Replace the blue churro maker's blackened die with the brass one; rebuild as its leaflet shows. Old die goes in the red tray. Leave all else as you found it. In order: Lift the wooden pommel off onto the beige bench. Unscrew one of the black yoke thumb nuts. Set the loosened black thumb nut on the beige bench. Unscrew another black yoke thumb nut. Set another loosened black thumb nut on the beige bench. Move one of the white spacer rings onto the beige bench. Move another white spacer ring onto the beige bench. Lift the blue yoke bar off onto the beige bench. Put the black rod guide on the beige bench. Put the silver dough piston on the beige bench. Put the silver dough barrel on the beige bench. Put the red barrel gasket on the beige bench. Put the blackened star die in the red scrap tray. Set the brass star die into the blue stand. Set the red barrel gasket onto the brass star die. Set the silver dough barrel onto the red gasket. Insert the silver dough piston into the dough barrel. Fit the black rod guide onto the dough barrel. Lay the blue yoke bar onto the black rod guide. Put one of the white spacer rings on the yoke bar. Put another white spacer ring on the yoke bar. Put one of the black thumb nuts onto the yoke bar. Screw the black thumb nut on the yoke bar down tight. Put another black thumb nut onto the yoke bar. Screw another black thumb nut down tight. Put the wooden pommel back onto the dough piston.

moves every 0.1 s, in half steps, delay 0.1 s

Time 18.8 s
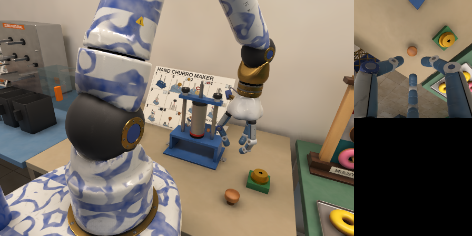C526 R547574380500600501596500471037t500471646i522513646m478513646e493458349

R487406599498576500500
R487416609498582500500m499501500
R485432619500590500500
R483450627500594500500
R484476621500594500500
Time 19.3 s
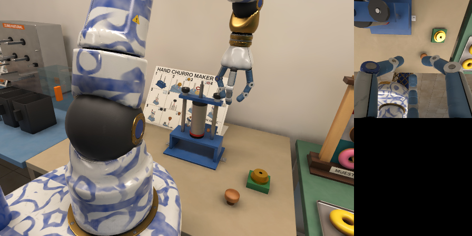C526 R544550407500600500552500415039t500472646i524514647m476514647e487459355

R485502605500588500500
R490530571500572500500
R494552540502550500500t500502500i498498500m502499500
R498554518502526498500t500504500i496497500m504498500
R499542506502510498500i496497500
